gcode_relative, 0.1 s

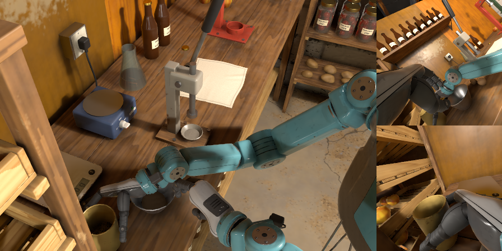R 737 -265 55, 59 65 -47, 74 -67 1, 96, tips 15 -12 123, 21 106 124, 4 106 125. L 541 -203 151, 22 -55 -81, -30 75 -59, 37, tips 15 -21 124, 21 -73 125, 4 -73 125. Camera 703 201 826, -26 -65 -71, -93 36 1

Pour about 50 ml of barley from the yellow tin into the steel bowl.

T1 G91 G1 X0.0 Y-0.1 Z0.0
T1 M100 (thumb) 0.1 4.9 1.0
T1 M100 (index) 0.0 -4.9 1.0
T1 M100 (middle) 0.1 -4.9 0.0
T2 G91 G1 X0.0 Y-0.1 Z0.0 A0.0 B0.0 C0.0 S37.5
